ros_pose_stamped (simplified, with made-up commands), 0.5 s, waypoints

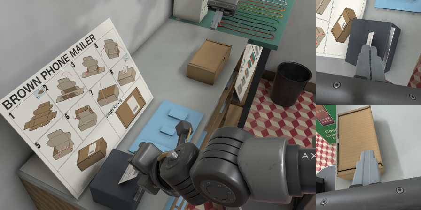R 506 -118 970, 2 82 -57, 100 -3 0, 0. L 456 586 987, 60 -31 -74, -79 -4 -62, 0. Base. Camera 281 895 1524, 29 -65 -70, -90 -43 2
right_pose: {position: {x: 0.5064, y: -0.1183, z: 0.9700}, orientation: {x: -0.636, y: -0.618, z: -0.330, w: 0.324}}
right_gripper: {position: 0.0000}
left_pose: {position: {x: 0.4556, y: 0.5863, z: 0.9868}, orientation: {x: -0.639, y: 0.680, z: -0.339, w: 0.122}}
left_gripper: {position: 0.0001}
base: {forward: 0.0000, left: 0.0000, turn_left: 0.000}

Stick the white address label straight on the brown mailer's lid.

right_pose: {position: {x: 0.5065, y: -0.1179, z: 0.9702}, orientation: {x: -0.636, y: -0.618, z: -0.330, w: 0.324}}
left_pose: {position: {x: 0.4557, y: 0.5865, z: 0.9995}, orientation: {x: -0.639, y: 0.680, z: -0.339, w: 0.122}}
left_gripper: {position: 0.0003}
